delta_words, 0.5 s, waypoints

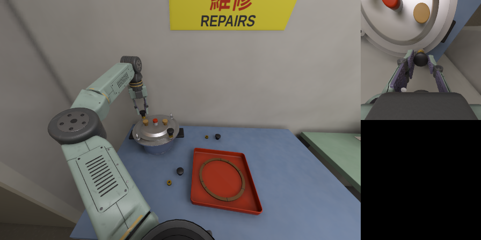R -217 377 574, 0 100 0, -91 0 -41, 32. Base. Camera 561, 0 61 79, 100 0 0

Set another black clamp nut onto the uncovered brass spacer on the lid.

R down 1 cw 64 close 9 B500500500
